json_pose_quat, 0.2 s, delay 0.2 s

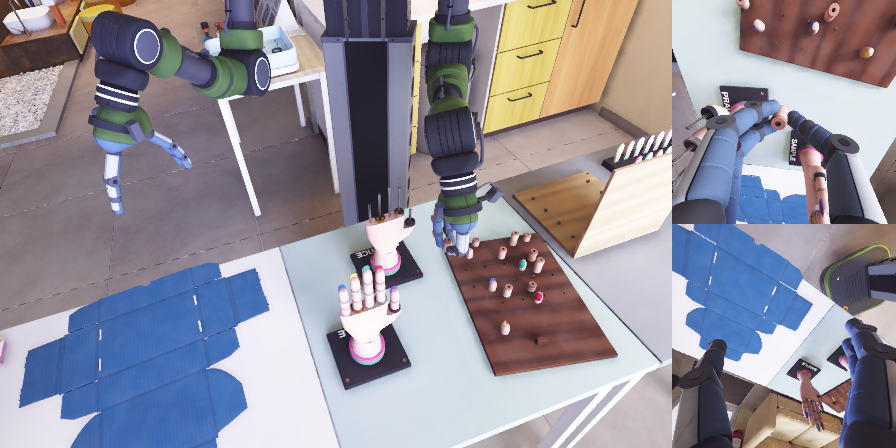R 565 -269 353, -1 0 -100, -94 35 0, 126, tips 0 -75 146, 12 74 147, -12 74 147. L 470 263 172, -10 -5 -99, 87 48 -12, 6, tips 0 11 145, 12 -13 146, -12 -11 146. Base. Camera 1031 237 792, -67 -24 -71, -24 97 -10
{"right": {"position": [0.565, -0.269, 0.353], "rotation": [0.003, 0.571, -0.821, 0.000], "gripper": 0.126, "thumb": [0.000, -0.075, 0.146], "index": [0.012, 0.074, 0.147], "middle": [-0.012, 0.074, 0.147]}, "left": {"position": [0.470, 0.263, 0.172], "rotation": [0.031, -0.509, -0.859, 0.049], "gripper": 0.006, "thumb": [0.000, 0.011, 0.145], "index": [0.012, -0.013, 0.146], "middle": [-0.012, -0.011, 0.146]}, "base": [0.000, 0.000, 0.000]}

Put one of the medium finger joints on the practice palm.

{"left": {"position": [0.391, 0.193, 0.204], "rotation": [0.036, -0.560, -0.826, 0.052], "gripper": 0.000, "thumb": [0.000, 0.001, 0.141], "index": [0.012, -0.005, 0.143], "middle": [-0.012, -0.003, 0.144]}}
